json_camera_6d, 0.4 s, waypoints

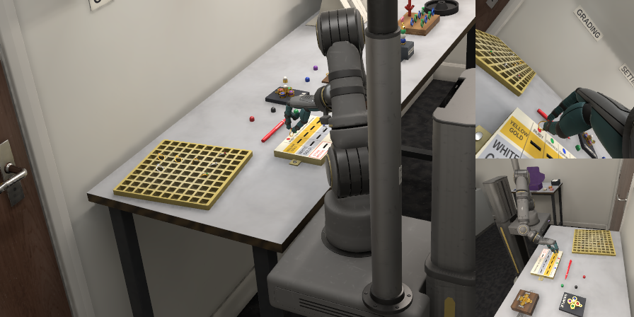R 135 -79 1977, -24 72 66, -78 -54 31, 0, tips 13 30 105, 14 46 106, 5 37 61. Base. Camera 1844, -11 -86 -50
{"arm": {"position": [0.135, -0.079, 1.977], "rotation": [-0.577, 0.440, -0.689, -0.782, -0.542, 0.309], "gripper": 0.000, "thumb": [0.013, 0.030, 0.105], "index": [0.014, 0.046, 0.106], "middle": [0.005, 0.037, 0.061]}, "base": [0.000, 0.000, 0.000]}

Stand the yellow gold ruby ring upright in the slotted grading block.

{"arm": {"position": [0.152, -0.074, 1.980], "rotation": [-0.529, 0.471, -0.706, -0.818, -0.506, 0.275], "gripper": 0.000, "thumb": [0.013, 0.032, 0.104], "index": [0.014, 0.045, 0.105], "middle": [0.005, 0.037, 0.061]}, "base": [0.000, 0.000, 0.000]}
